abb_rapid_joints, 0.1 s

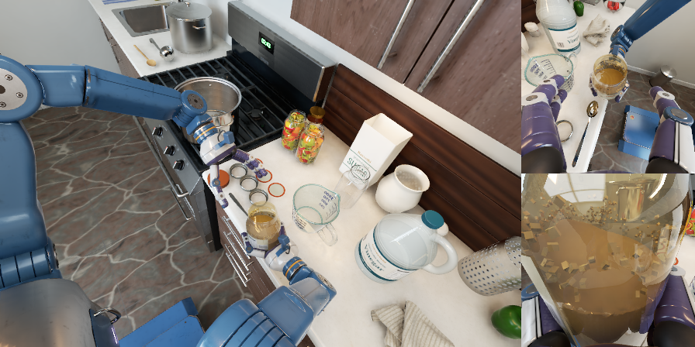R joints 126 -16 90 96 -78 -55, 569 96 1024, -1 97 -26, 100 1 0, 57, tips 0 -45 143, 12 30 144, -12 29 145. L joints 159 26 100 39 -61 -15, 555 162 1170, 17 -83 -53, -97 -25 7, 122, tips 0 70 146, 12 -69 147, -12 -69 147. Torso joints 716. Camera 355 -134 1681, 40 47 -79, 82 -57 8
T_ROB_R: MoveAbsJ [125.9,-15.5,90.0,96.5,-78.0,-54.6], vmax, fine, tool0;
T_ROB_R: g_MoveTo 57.0;
T_ROB_R: Set_thumb [0.0,-44.9,143.3];
T_ROB_R: Set_index [11.5,29.6,144.5];
T_ROB_R: Set_middle [-11.5,28.8,144.8];
T_ROB_L: MoveAbsJ [159.4,26.2,100.0,39.2,-61.2,-14.9], vmax, fine, tool0;
T_ROB_L: g_MoveTo 122.1;
T_ROB_L: Set_thumb [0.0,70.0,145.7];
T_ROB_L: Set_index [11.5,-69.1,146.9];
T_ROB_L: Set_middle [-11.5,-69.1,147.1];
Set_torso [715.5];

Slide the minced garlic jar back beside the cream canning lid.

T_ROB_R: MoveAbsJ [126.2,-16.0,89.9,96.7,-77.6,-54.0], vmax, fine, tool0;
T_ROB_R: g_MoveTo 42.2;
T_ROB_R: Set_thumb [0.0,-5.6,134.5];
T_ROB_R: Set_index [11.5,-0.4,135.5];
T_ROB_R: Set_middle [-11.5,-1.3,135.7];
T_ROB_L: MoveAbsJ [159.4,26.2,100.1,39.3,-61.2,-14.9], vmax, fine, tool0;
T_ROB_L: g_MoveTo 122.2;
T_ROB_L: Set_thumb [0.0,70.3,145.0];
T_ROB_L: Set_index [11.5,-69.3,146.8];
T_ROB_L: Set_middle [-11.5,-69.3,147.0];
